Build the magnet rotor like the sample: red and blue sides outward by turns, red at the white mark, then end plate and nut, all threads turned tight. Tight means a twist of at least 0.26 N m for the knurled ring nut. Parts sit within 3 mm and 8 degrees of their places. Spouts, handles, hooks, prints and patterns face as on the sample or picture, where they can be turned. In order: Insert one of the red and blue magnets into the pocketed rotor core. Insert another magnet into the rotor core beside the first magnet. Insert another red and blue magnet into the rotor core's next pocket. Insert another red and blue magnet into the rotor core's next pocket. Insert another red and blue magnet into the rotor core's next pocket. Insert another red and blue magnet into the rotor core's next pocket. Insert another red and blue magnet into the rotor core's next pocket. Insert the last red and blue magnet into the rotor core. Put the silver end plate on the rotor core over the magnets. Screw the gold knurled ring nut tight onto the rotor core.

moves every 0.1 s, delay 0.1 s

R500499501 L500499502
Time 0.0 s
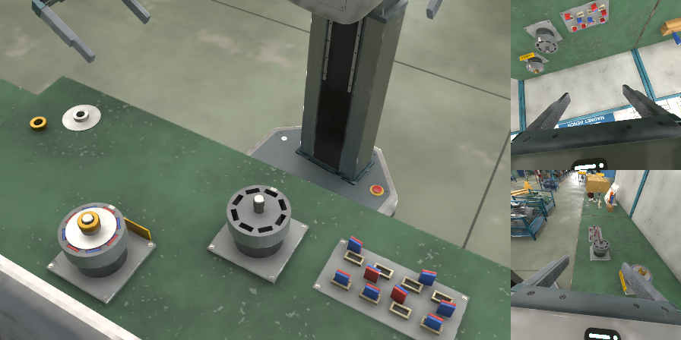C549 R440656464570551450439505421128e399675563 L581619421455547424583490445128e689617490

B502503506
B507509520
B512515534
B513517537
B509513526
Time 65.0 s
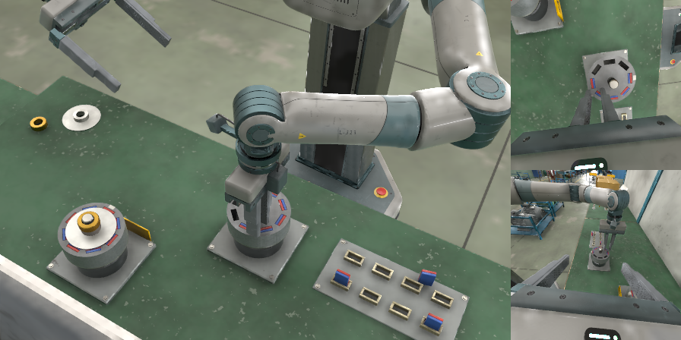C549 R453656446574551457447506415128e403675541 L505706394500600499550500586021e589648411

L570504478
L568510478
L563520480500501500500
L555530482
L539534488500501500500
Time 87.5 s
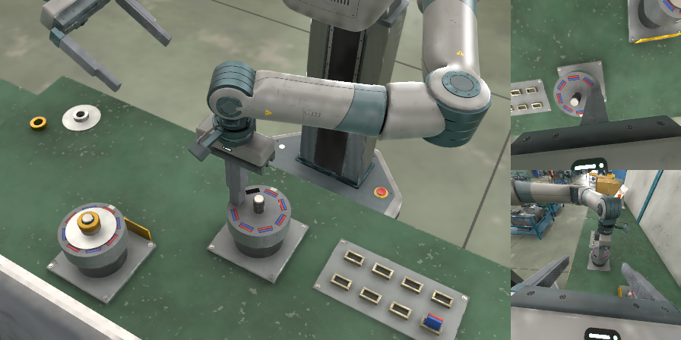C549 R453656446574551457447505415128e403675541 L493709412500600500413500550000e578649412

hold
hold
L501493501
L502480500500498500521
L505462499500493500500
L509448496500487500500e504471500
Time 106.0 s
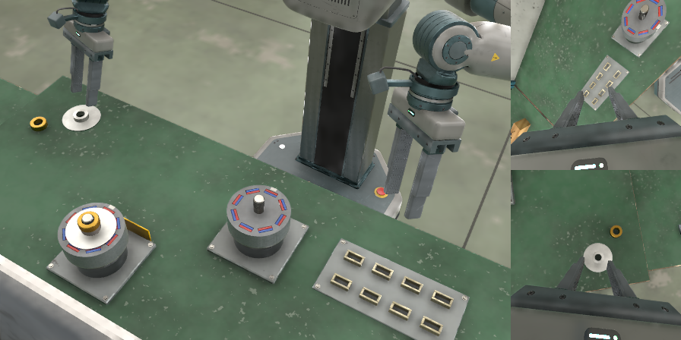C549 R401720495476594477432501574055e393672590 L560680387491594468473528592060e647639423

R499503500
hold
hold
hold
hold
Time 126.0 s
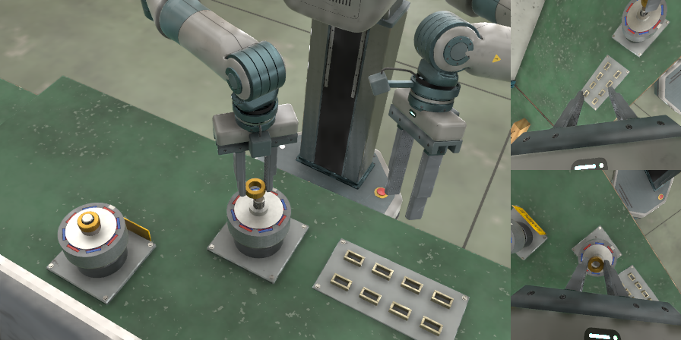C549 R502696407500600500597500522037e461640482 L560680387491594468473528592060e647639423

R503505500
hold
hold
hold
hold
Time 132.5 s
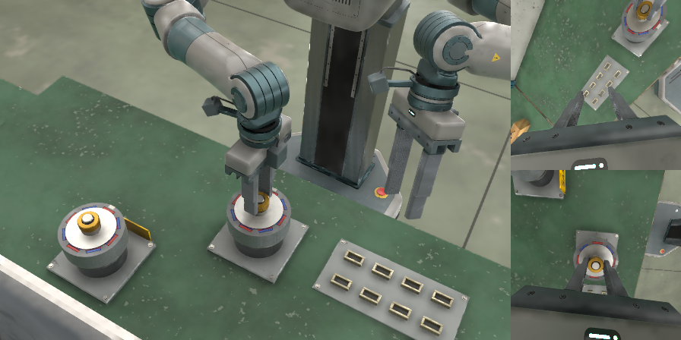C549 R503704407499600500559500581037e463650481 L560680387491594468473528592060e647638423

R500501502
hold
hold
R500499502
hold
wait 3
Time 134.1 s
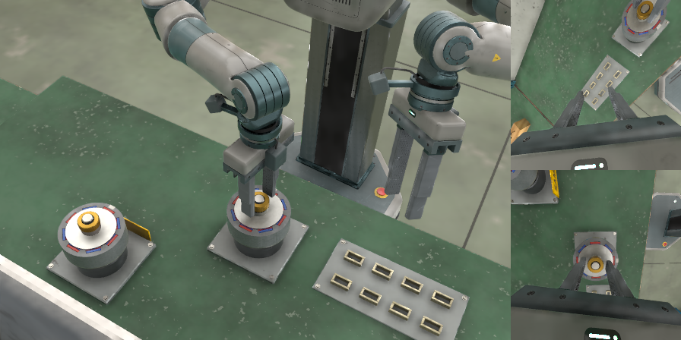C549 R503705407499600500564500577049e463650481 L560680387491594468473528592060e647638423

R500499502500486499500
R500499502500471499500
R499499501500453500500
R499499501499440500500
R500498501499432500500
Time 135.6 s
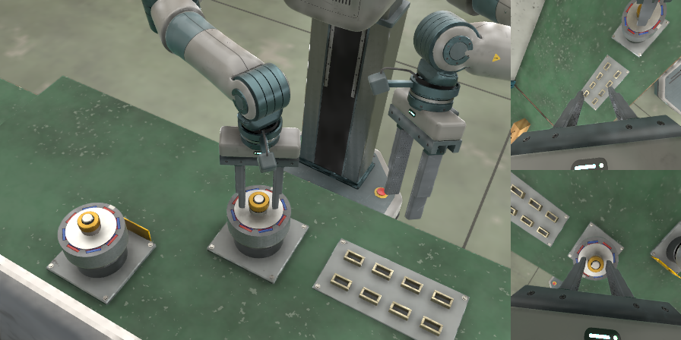C549 R503705407499600500400499493049e462646481 L560680387491594468473528592060e647638423

R500499502500427500500
R500499502500427500500e503502498
R500499502501427500500
R500499502501427500500
R500499502501427500500
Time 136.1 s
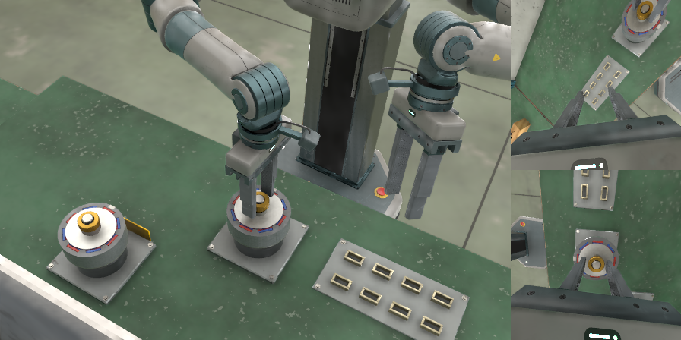C549 R503705407499600500453500412049e462646481 L560680387491594468473528592060e647638423

R500498501500427500500
R499499502500427499500
R499499502500427499500
R499499502500427500500
R500499502500427500500
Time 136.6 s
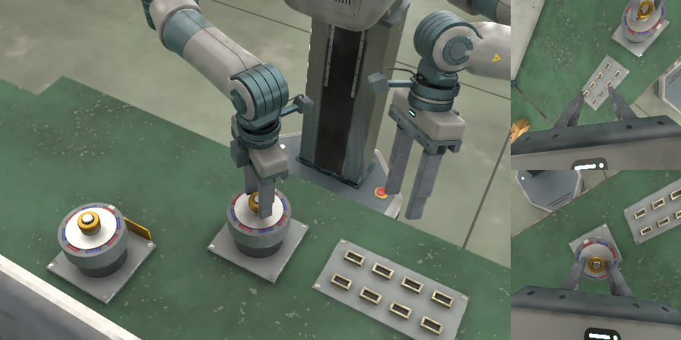C549 R503705407500600500550500413049e462645481 L560680387491594468473528592060e647638423

R500499502500427500500
R500499502500427500500
R500498501500429500460
R500498501500437500460
R500498501500448500460
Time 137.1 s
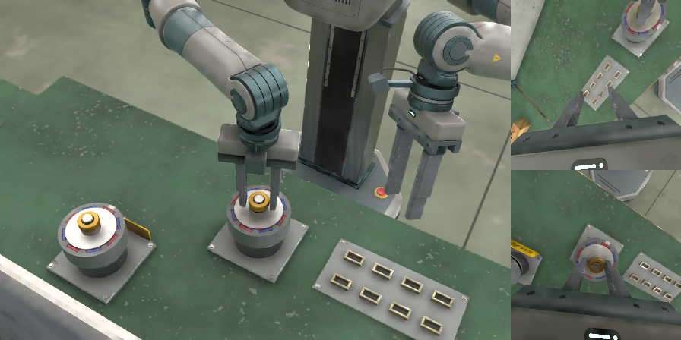C549 R503705407500600500599500485043e461644482 L560680387491594468473528592060e647638423

R499499502500466500490
R499499502500482501490
R499499502500494500490
hold
hold
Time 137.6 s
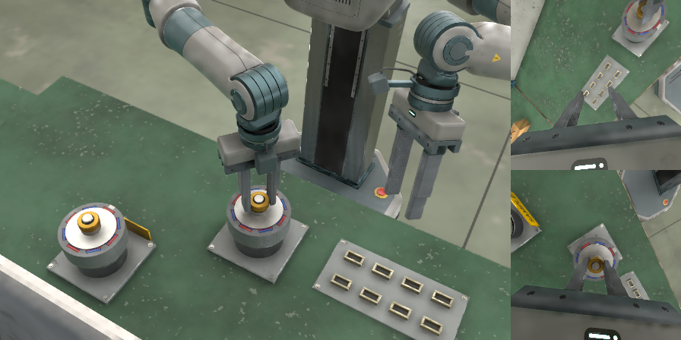C549 R503705407500600500595500532037e462643482 L560680387491594468473528592060e647638423

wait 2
R500499502500513501500
R500499502500528501500
R500499502500547500500e504506498
R499499502500560500500
R499499502500568501500
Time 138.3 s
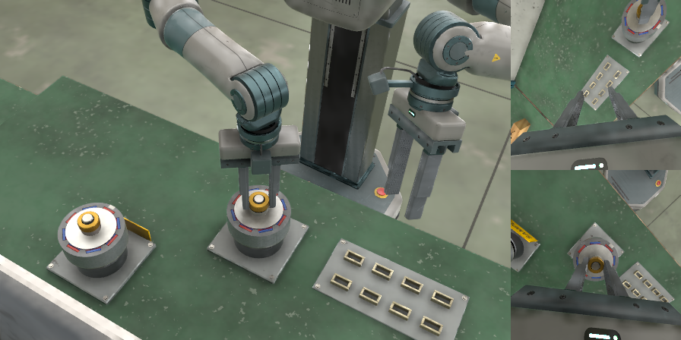C549 R503705407500600500600500500037e462644481 L560680387491594468473528592060e647638423

R499498502500571501500
R499498502500572501500
R499498502500573501500
R498498502500573501500
R498498502500573500500
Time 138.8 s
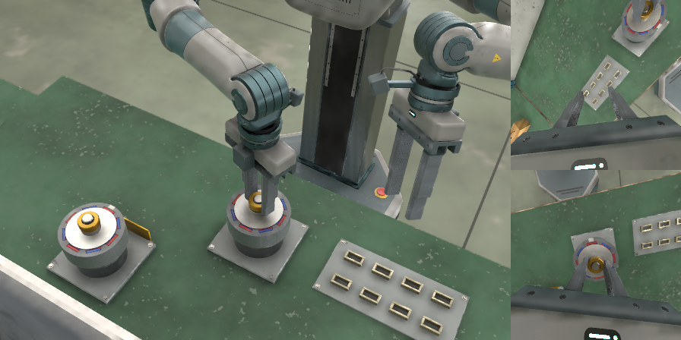C549 R503705407500600500556500417037e462645481 L560680387491594468473528592060e647637423

R498498502500573500500
R498498503500573500500
R498498503500573500500
R498498503500573500500
R498498503500574500500
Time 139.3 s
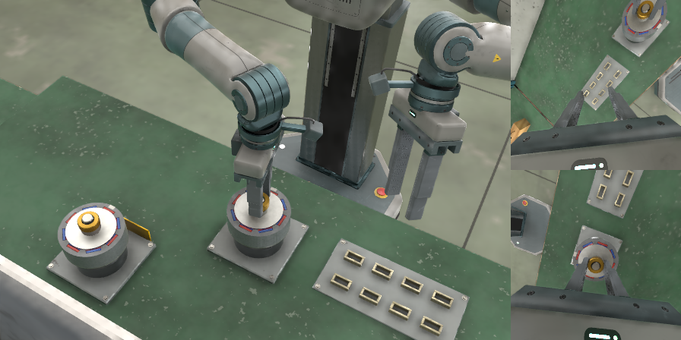C549 R503705406500600500460500409037e462645481 L560680387491594468473528592060e647637423

R498498503500574500500
R498498504500573500500
R498498504500573500500
R499498504500573500500
R499498504500573500500e505505498
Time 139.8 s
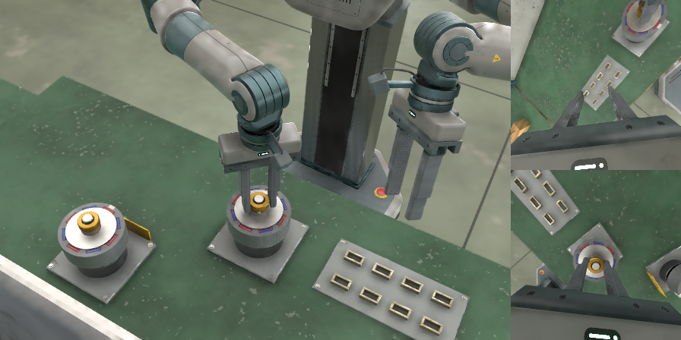C549 R503705406500600499401500486037e462646481 L560680387491594468473528592060e647637423

R499498504500573500500e506508498
R499498504500573500500e505506498
R499498504500573500500e505505499 Le498503499
R500498504500573500500
R500498504500573500500
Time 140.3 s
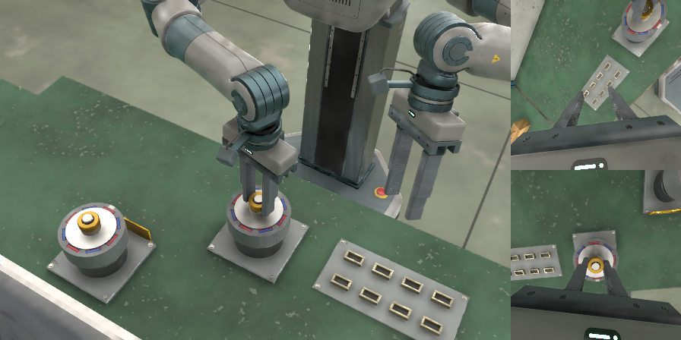C549 R503705406499600500435500576037e462648481 L560680387491594468473528592060e647638423

R500498504500573500500
R500497504500573500500
R500497503500572500500
R500497503500564500500
R500497503499553500500
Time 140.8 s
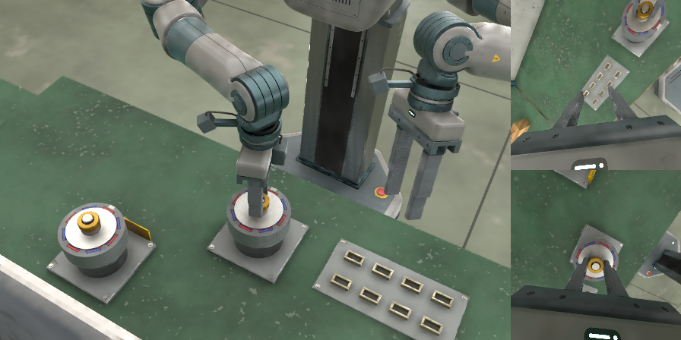C549 R503705406500600500530500596037e463649481 L560680387491594468473528592060e647638423

R500497503499535500500
R500497502499519500500
hold
hold
hold
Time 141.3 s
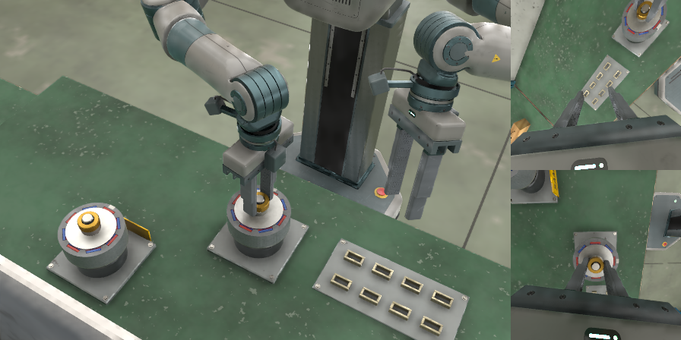C549 R503705407500600500564500577037e463650481 L560680387491594468473528592060e647638423

hold
R500497502499500500512
hold
hold
R500500502500500500500
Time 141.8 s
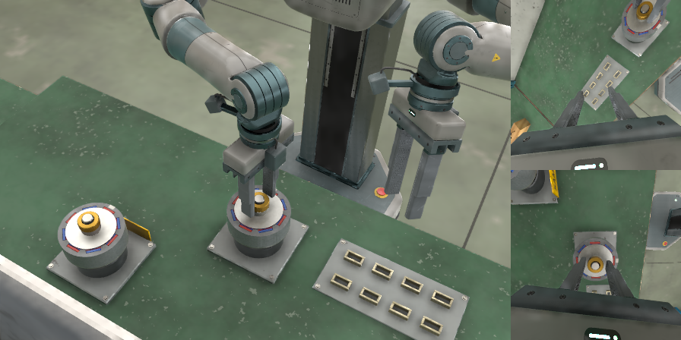C549 R503705407500600500564500576049e463650481 L560680387491594468473528592060e647638423

R500500501500492500500
R500500502500480500500
R500499502500463500500
R499498502500447500500
R499498502500436500500
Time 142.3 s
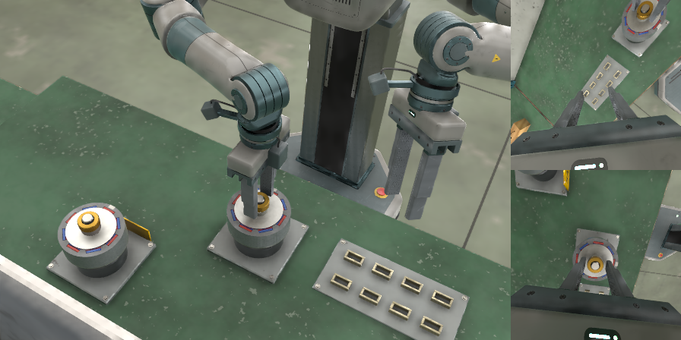C549 R503705407500600500544500590049e463649481 L560680387491594468473528592060e647638423

R499499501500430500500
R500499501500428500500
R500499501500427500500
R500499502500427500500
R500499502500427500500e503500499
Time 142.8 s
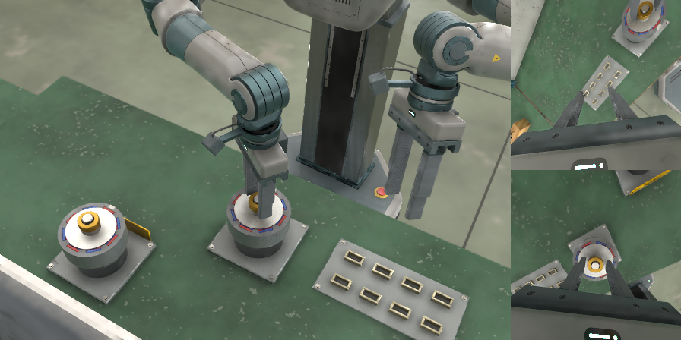C549 R503705407500600500451500587049e462647481 L560680387491594468473528592060e647638423

R500498502500427500500
R500498502500426500500
R500498502500426500500
R500499502500427500500
R499499502500427500500
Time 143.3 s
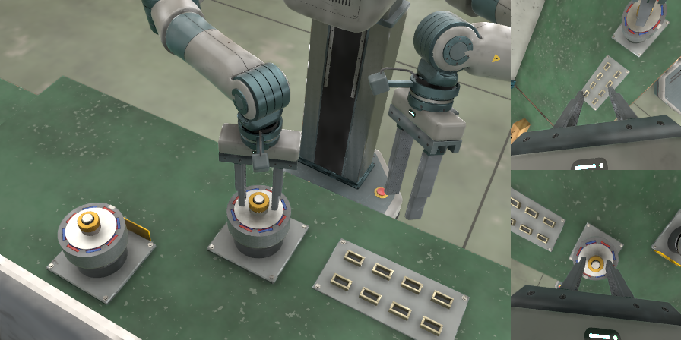C549 R503705407499600500400499504049e462647481 L560680387491594468473528592060e647639423

R499499502500427500500
R499499501500427500500
R500499501500427500500
R500499502501427500500
R500499502501427500500
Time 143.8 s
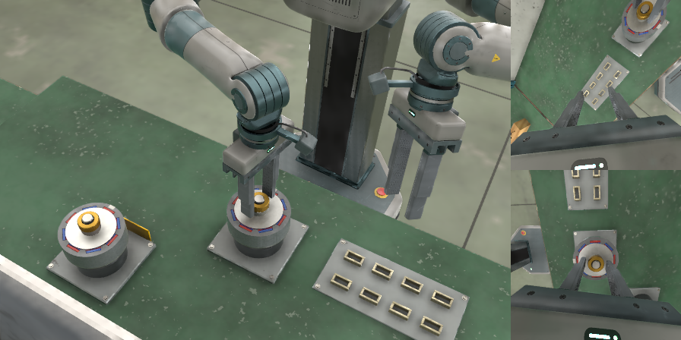C549 R503705407499600500443499418049e462645481 L560680387491594468473528592060e647639423

R500499502501427500500
R500499502500427499500
R500499502500426499500
R499498502500426500500
R500498502500427500500
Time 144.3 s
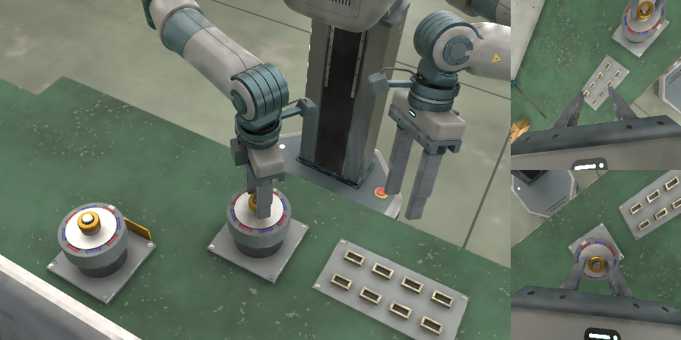C549 R503705407500600500540500408049e462644482 L560680387491594468473528592060e647639423

R500498501500427500500
R500499501500427500500
R500499501500427500500
R500499502500432500460
R500499502500440500460
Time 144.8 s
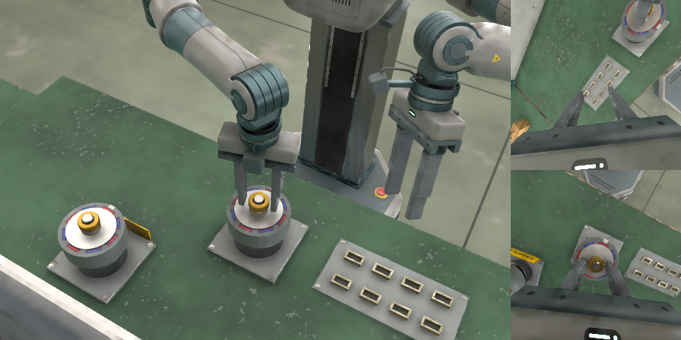C549 R503705407500600500599500485049e462643481 L560680387491594468473528592060e647639423

R500499502500455500460
R499499502500473500490
R499499502500488500490
R499499502500496500490
hold
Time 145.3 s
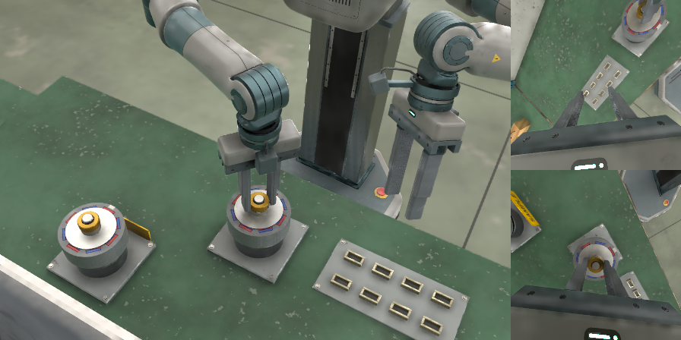C549 R503705407500600500594500533037e462643481 L560680387491594468473528592060e647639423

hold
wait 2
R499499502500514500500
R499499502500529500500
R499499502500547500500e505505497
R499499502500560500500
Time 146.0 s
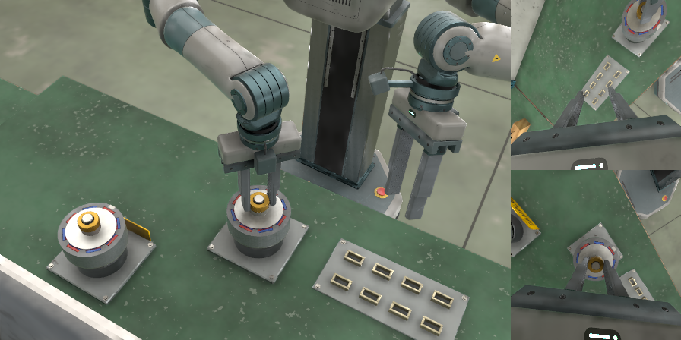C549 R503705407500600500597500522037e462643482 L560680387491594468473528592060e647639423

R499499502500568500500
R499499502500572500500
R499499502500573500500
R499499502500573500500
R499499502500574500500
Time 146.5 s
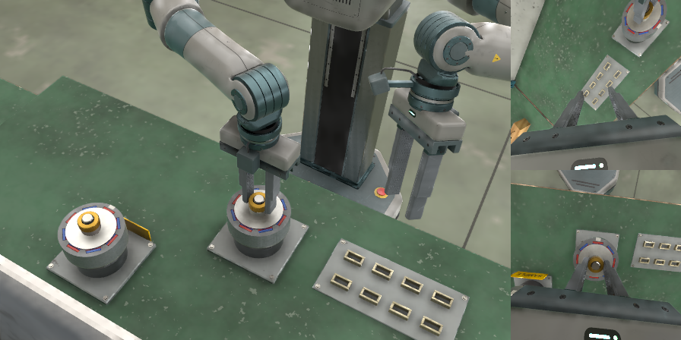C549 R503705407500600500579500438037e462644481 L560680387491594468473528592060e647638423

R498499502500574500500
R498499502500574500500
R498499503500574500500
R498499503500574500500e503505498
R498499503500573500500
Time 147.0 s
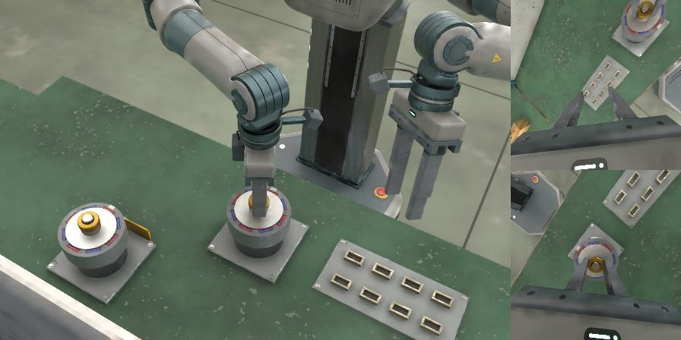C549 R503705406500600500489500401037e462645481 L560680387491594468473528592060e647638423

R498499503500573500500
R498498503500573500500
R498498504500574500500
R499498504500574500500
R499498504500574500500
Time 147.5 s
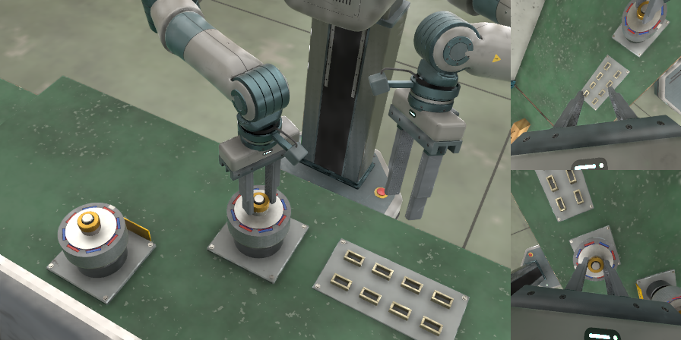C549 R503705406500600500410500456037e462646481 L560680387491594468473528592060e647638423

R499498504500574500500
R499498504500574500500e506505497
R499498504500574500500e506506497
R499498504500573500500e505506498
R499498504500573500500e505505498
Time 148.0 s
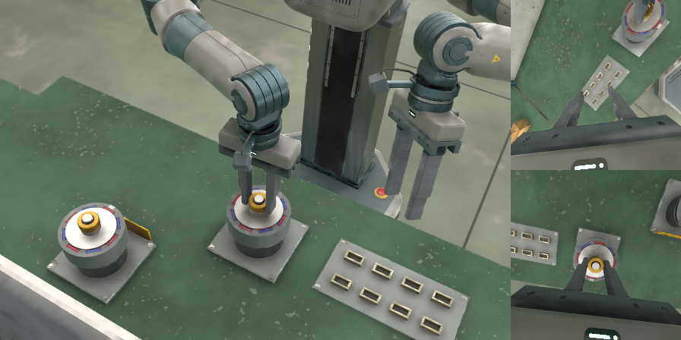C549 R503705406500600500416500554037e462647481 L560680387491594468473528592060e647638423

R500498504500573500500
R500498504500574500500
R500498503500574500500
R500498503500572500500
R500498503500565500500
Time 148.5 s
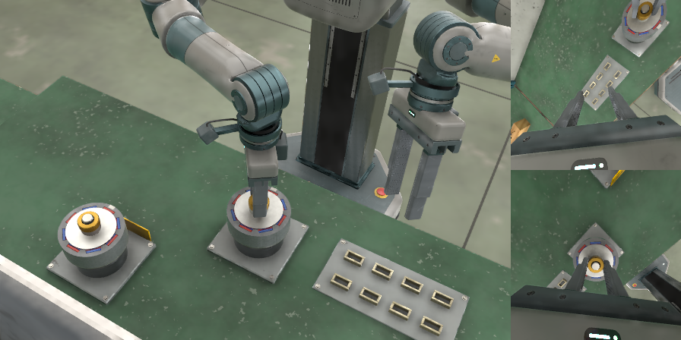C549 R503705406500600500501500600037e463649481 L560680387491594468473528592060e647639423

R500498503500554500500
R500498503500536500500
hold
hold
hold
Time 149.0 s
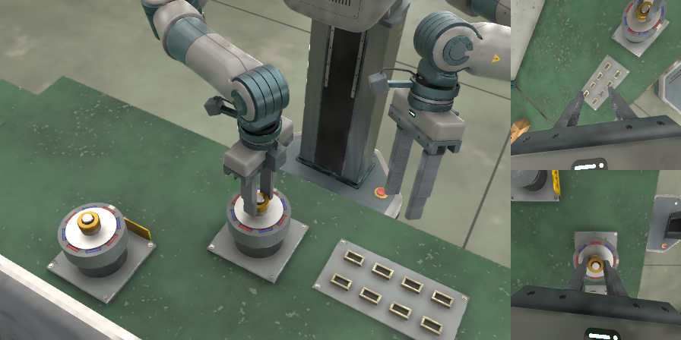C549 R503705407500600500563500577037e463650481 L560680387491594468473528592060e647639423

hold
hold
R500498502500500500512
hold
R500498502
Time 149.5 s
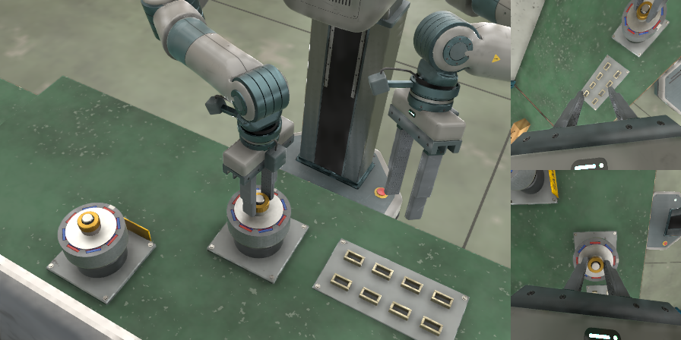C549 R503705407500600500565500576049e463650481 L560680387491594468473528592060e647639423

hold
R500499502499492500500
R500499502499479500500
R499499502500462500500
R499498502500447500500
